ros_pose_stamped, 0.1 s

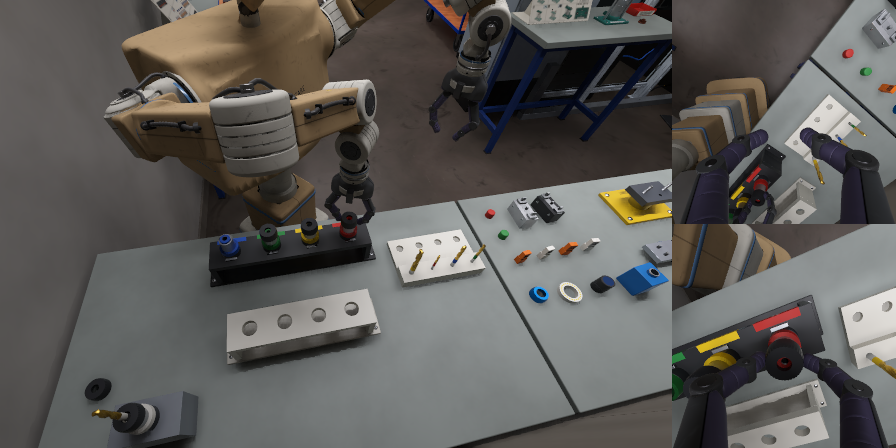R 326 -62 153, 0 0 -100, 91 42 -1, 35, tips 0 -26 146, 0 26 147. L 417 210 291, 0 0 -100, 100 -3 0, 33, tips 0 25 146, 0 -25 147. Base. Camera 555 -449 738, -34 49 -81, 81 59 2
right_pose: {position: {x: 0.3256, y: -0.0620, z: 0.1533}, orientation: {x: -0.541, y: -0.841, z: 0.003, w: 0.001}}
right_gripper: {position: 0.0350}
right_thumb: {thumb_x: 0.0000, thumb_y: -0.0257, thumb_z: 0.1460}
right_index: {index_x: 0.0000, index_y: 0.0259, index_z: 0.1465}
left_pose: {position: {x: 0.4172, y: 0.2098, z: 0.2910}, orientation: {x: 0.717, y: 0.697, z: 0.001, w: 0.001}}
left_gripper: {position: 0.0332}
left_thumb: {thumb_x: 0.0000, thumb_y: 0.0251, thumb_z: 0.1455}
left_index: {index_x: 0.0000, index_y: -0.0247, index_z: 0.1466}
base: {forward: 0.0000, left: 0.0000, turn_left: 0.000}

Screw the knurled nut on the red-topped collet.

right_pose: {position: {x: 0.3258, y: -0.0617, z: 0.1531}, orientation: {x: -0.541, y: -0.841, z: 0.003, w: 0.002}}
right_gripper: {position: 0.0313}
right_thumb: {thumb_x: 0.0000, thumb_y: -0.0268, thumb_z: 0.1460}
right_index: {index_x: 0.0000, index_y: 0.0269, index_z: 0.1465}
left_pose: {position: {x: 0.4173, y: 0.2099, z: 0.2909}, orientation: {x: 0.717, y: 0.697, z: 0.001, w: 0.001}}
left_gripper: {position: 0.0336}
left_thumb: {thumb_x: 0.0000, thumb_y: 0.0258, thumb_z: 0.1458}
left_index: {index_x: 0.0000, index_y: -0.0256, index_z: 0.1465}
